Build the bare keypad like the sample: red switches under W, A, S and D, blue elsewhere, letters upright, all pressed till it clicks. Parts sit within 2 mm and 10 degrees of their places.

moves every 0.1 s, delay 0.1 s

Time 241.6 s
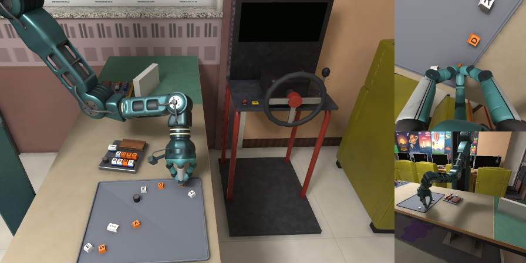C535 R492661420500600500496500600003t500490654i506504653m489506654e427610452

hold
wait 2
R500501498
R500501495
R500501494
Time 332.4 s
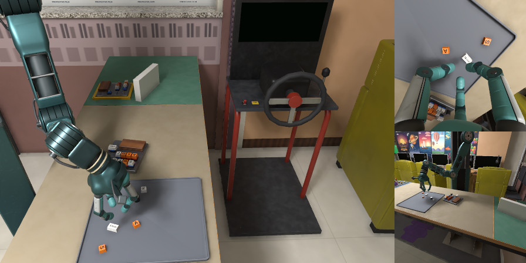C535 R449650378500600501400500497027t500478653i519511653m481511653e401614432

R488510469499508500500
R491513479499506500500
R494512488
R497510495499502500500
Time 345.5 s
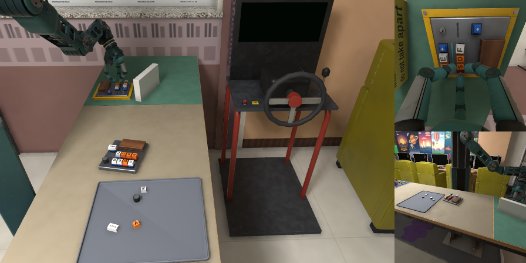C535 R408654585500600500412500548020t500482653i516509652m485509652e389590527

R500500497t500504500i497498500m503498500
R500500495t500506500i496498500m504498500
R500501496i496497500m504498500
Rt500506500i495497500m505497500
R500502500t500506500i495497500
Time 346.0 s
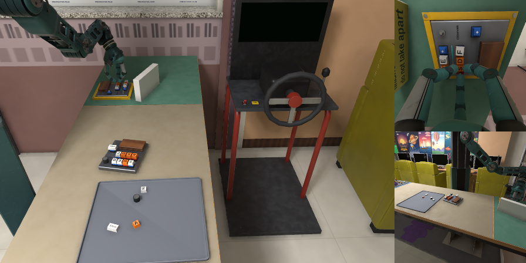C535 R408654583500600500412500547012t500487653i513507653m488507653e389592526

Rt500506500i495497500m505497500
R500504500t500505500i495497500m505497500
R500506500i495497500m505497500
R500509500t500510495i488493493m512493493
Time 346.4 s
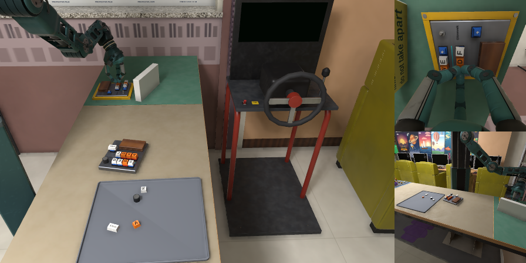C535 R408655583500600500412500548001t500493653i508505653m492505653e389592526

R501513500t500523486i474485479m526485479
R501513500t500533476i463479464m537479464
Rt500532476i464479464m537479463
R500512499i464479465
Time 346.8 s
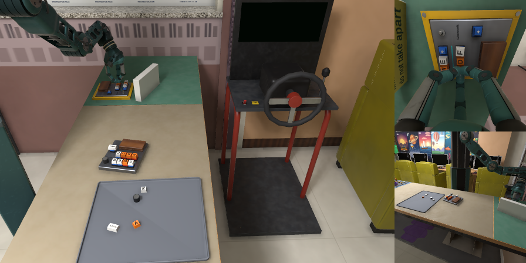C535 R408655584500600501412500548000t500495652i506503652m494504653e389591527

R500510498t500531477
R500504498
R500497498
R500492498
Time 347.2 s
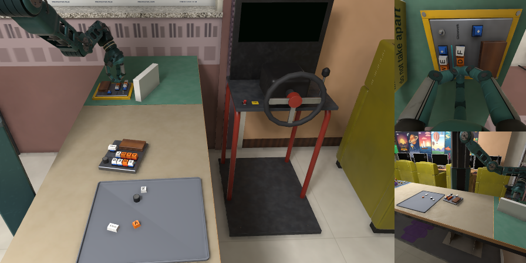C535 R408655584500600501412500548000t500495652i505503652m494504653e389591527

R500490498t500530478i465480466m535480465
R500492499t500531477i465480465m536479464
hold
hold
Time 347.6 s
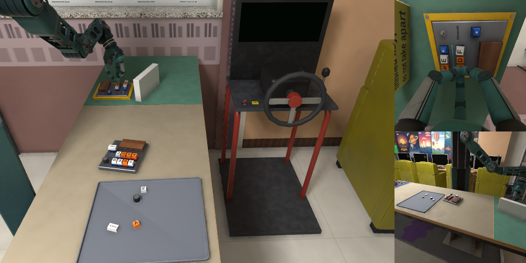C535 R408652583500600500412500548000t500495652i505503652m494503652e389592526

hold
hold
Rt500528479i467481469m533481468
R500497499t500523485i473485478m527485477
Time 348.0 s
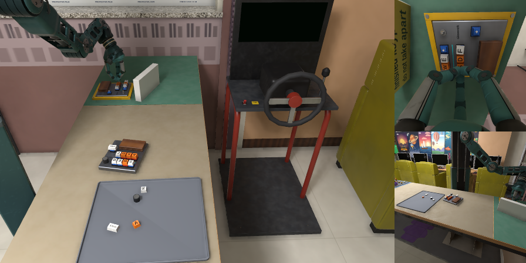C535 R408652584500600500412500548000t500495652i505503652m494503652e389592526

R500491499t500516489i481489485m520489484e500492500
R500483500t500510494i488493492m512493491e500483500
R500477500t500503498i497498498m503498498e500477500
R500478500t500502498i498499498m502499498e500477500
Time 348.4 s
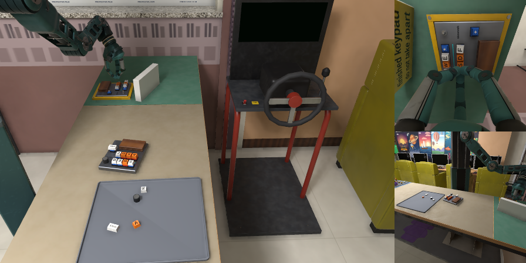C535 R408649583500600500412500547000t500494652i506503652m494504652e389589526

R500482499e500479500
R500490500e500487500
hold
hold
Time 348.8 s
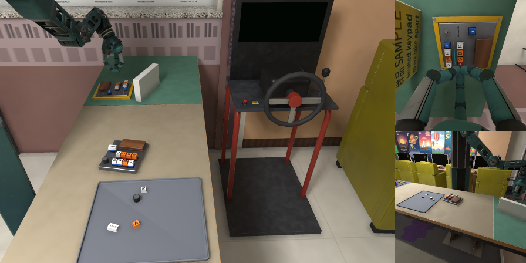C535 R408641583500600500412500548000t500493652i507504652m492504652e389581526

hold
hold
R501500490505501499500
R502500480511502499500t500499499i500500499m501500499
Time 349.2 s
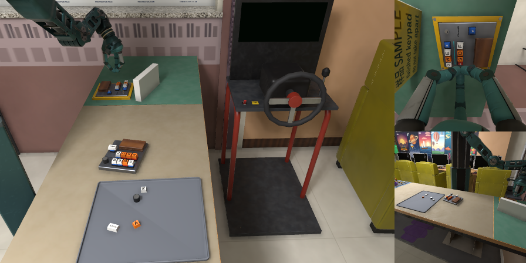C535 R408641584500600500412500547000t500493652i507504652m492504652e389581526

R505502467515503500500t500491500i507504501m494504500
R508502461517504500500t500484500i513508501m488507500
R511504453516506499500i513507501m488507501
R515506445514508499500i508505501
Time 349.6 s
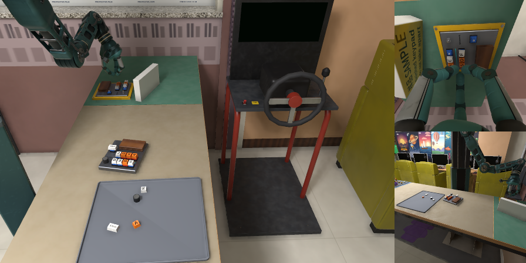C535 R409641575501599516413493550007t500488652i510506652m490506652e389597507

R518508439511510500500t500498500i503502500
R520509436507512500500m499500500
R522508437503514500500t500501501i499500500
R524507438501516501500
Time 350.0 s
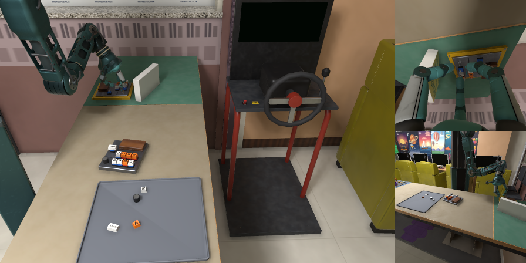C535 R416644550506594534421483559030t500477652i520512653m480512653e388608479

R525507440501518501500m501499500
R527506440501520501500t500501500
R529505441500523500500t500501500i499499500
R529504442500525500500
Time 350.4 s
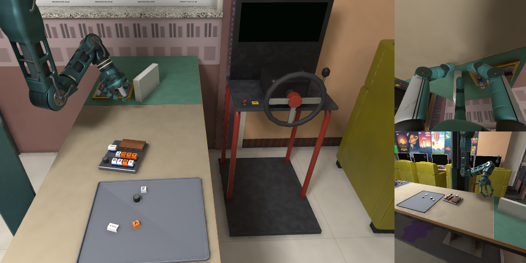C535 R426647525513593535438480576028t500478653i519511653m481511653e384610460

R530503442499527500500
R530502442499528501500
R530501442499529500500
R528501441499529500500
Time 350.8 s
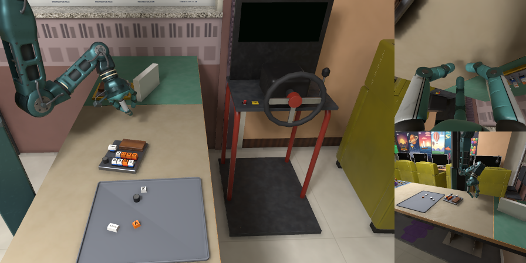C535 R438648500523593528470479593027t500478653i519511653m481511653e378609453

R527501440498529500500
R525501439498528500500
R523500438497527500500
R521500437497526501500
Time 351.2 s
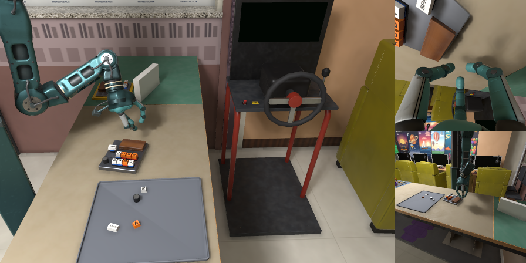C535 R448648476531593517508480598027t500478653i518511653m481511653e374609457

R519500437497525502500
R516501436497523502500
R515500435497522503500
R514500435497521504500
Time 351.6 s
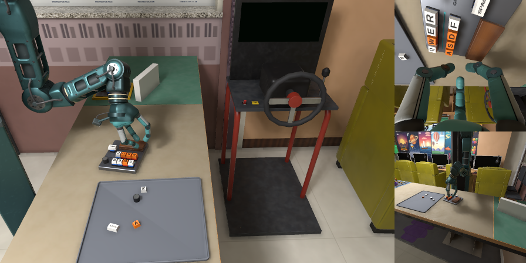C535 R455648450533594503541482589027t500478653i518511653m481511653e380610461

R513500435497519505500
R512501434498517505500
R510500433499515507500
R505500433502514511500
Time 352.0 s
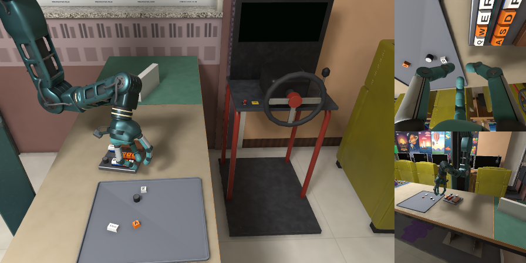C535 R459649426527596494562487577027t500478653i518511653m481511653e395610459

R502501434504513514500
R502504435505512514500
R503506443505510512500
R505508456504507508500
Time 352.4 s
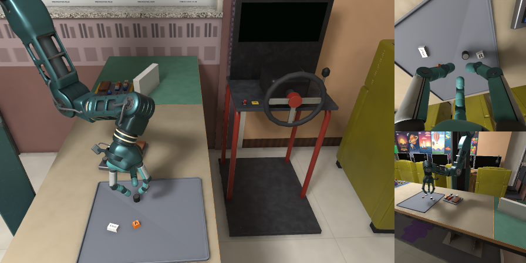C535 R459650396509600496579495561027t500478653i518511653m481511653e413603444

R506510469502504505500
R505512480
R504512487500501501500
R502510494
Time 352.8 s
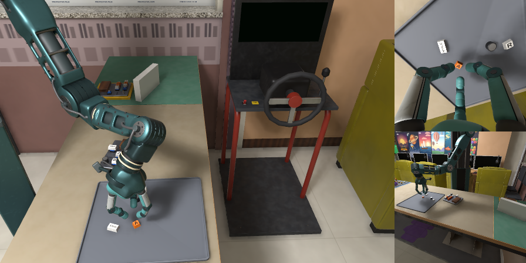C535 R461654382500600500583500556027t500478653i518511653m481511653e423595432

R501507498
R500504500
hold
R500501501
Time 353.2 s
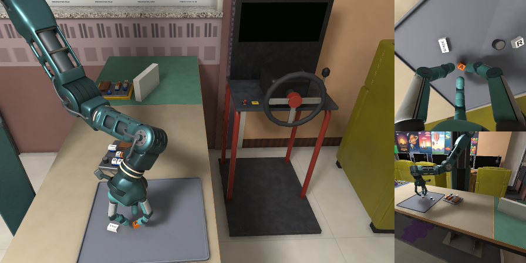C535 R461658380500600500583500555027t500478653i518511653m481511653e424594431

hold
hold
hold
R499506500
R499512500
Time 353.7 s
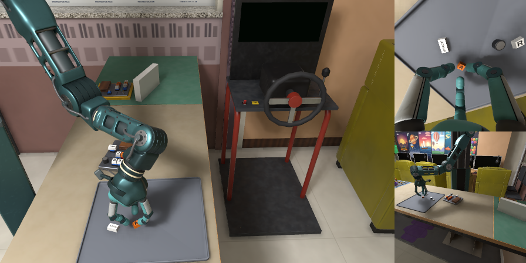C535 R461658380500600500583500555027t500478653i518511653m481511653e424594431

R499513500
R500510500
R500506500
R500504500
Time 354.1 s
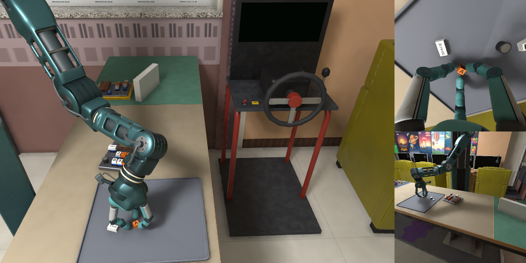C535 R461662380500600500583500555027t500478653i518511653m481511653e425594430

hold
hold
hold
Rt500505500i495497500m505497500
hold
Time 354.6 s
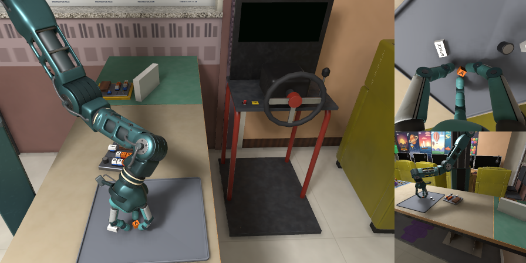C535 R461663380500600500583500555026t500479653i518511653m481511653e425594430

Rt500506500i495497500m505497500
Rt500506500i495497500m505497500
Rt500505500i499499500m501499500
Rt500506500
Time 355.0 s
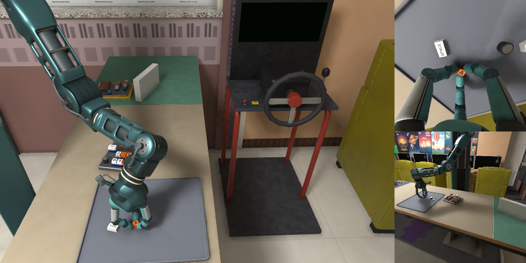C535 R461663380500600500583500555015t500486653i515508654m486508654e425594430

Rt500506500m500500499
Rt500506500
Rt500502498i494497497m506497497
Rt500502497i491495496m509495496
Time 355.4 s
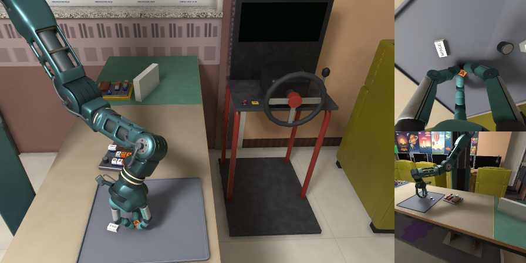C535 R461663380500600500583500555012t500492653i515509653m485509653e425594430

Rm509495496
Ri493496497m507496497
Ri493497497m507497497
Ri493497497m507497497
Ri493497497m507497497
R500499500t500501500i492497497m507497497
R500496500i492497497m507497497
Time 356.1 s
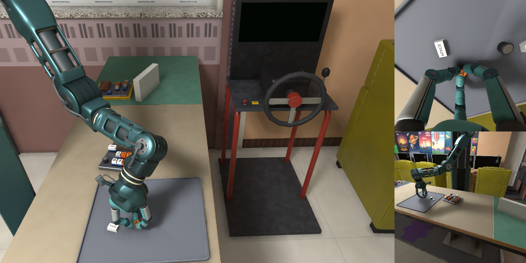C535 R461663380500600500583500555010t500492651i513508653m487508653e425594430

R500493500i492497497m507497497
R500490500i492497496m507497497
R502485504499499499500i492497496m508497497
R505478510498500498500i492497496m508497497
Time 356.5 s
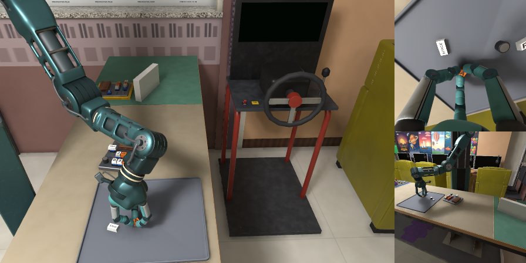C535 R461660380500600500583500555010t500492652i513508653m486508653e424594431

R514474521496503493500i492498497m508497497
R526475533493508487500i492498496m508497496
R538481541493515480500i492498496m508497496
R547489542494522473500i492498496m508497496
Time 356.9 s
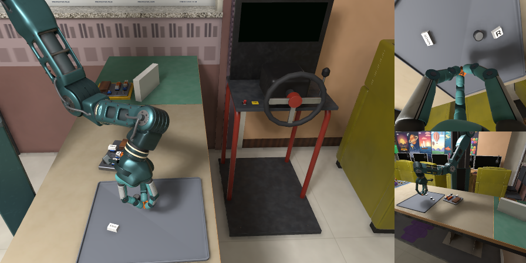C535 R469650390513599492587493550010t500492652i513508653m487508653e422598437

R549494541498527468500i492498497m508498497
R547497542504529466500i492498497m508498497
R537498546511531469500i492498497m508498497
R522499552519532475500i492498497m508498497
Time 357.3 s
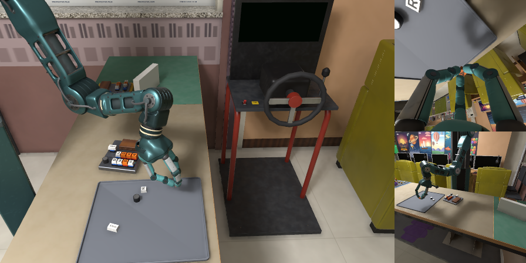C535 R490647406548585478588455516010t500492652i514508653m487508653e419602447

R507500558525533481500i491498497m508498497
R494500562529533486500i491498497m508498497
R484501564530533490500i491498496m508498497
R477501564531532494500i491498496m508498497
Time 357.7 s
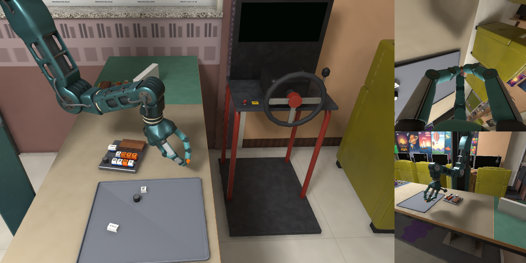C535 R492647430558579480568439460010t500492652i513508653m486508653e411606453

R472501563530531497500t500501500i491498496m508498496
R470501562529529500500i492498496m509498496
R468502561528527502500i492498496m509498496
R466502560526525504500t500500499i492498496m508498496
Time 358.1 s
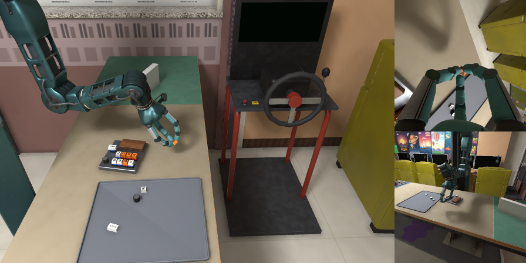C535 R481647456554583487539462416010t500492652i513508653m487508653e396609459

R464501559524523506500i492498496m508498496
R462501558523521508500i492498497m508498497
R461502557521519510500i492498496m508498497
R459502555518518512500i492498497m508498497
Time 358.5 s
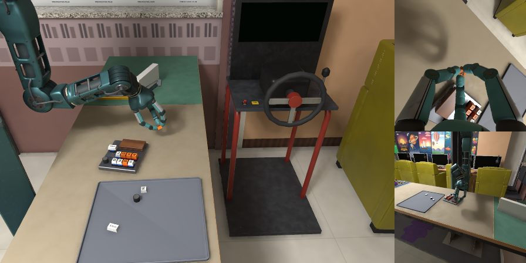C535 R466648480544590499511494401010t500491651i513508653m487508653e380610462

R458502554516517514500t500503499
R456502553513516515500
R454502552510515516500
R452502550506513516500
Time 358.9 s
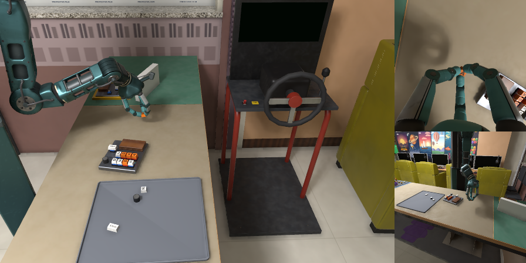C535 R449648502527596509486513402009t500492651i513508653m487508653e371609457

R452502550503510516500
R452501551499507514500
R455501553496501512500
R458502556494493509500
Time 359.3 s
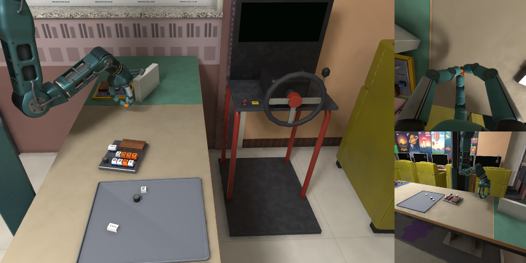C535 R429649523508599507471510405009t500492651i513508653m487508653e376609452

R464502560494487506500
R470501563495485503500
R475500566498486502500
R480500567500488501500
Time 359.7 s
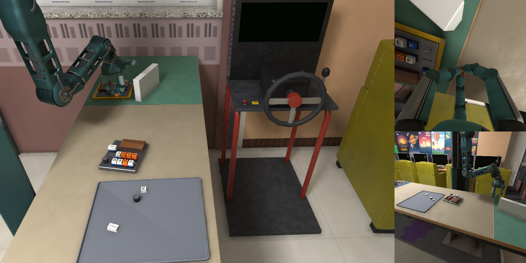C535 R415650547501600500488500401009t500492651i513508653m487508653e388610468

R484500567500490501500m507497497
R488500567500492501500m507497497
R492501561501494501500m507497497
R496502549502496500500m507497497
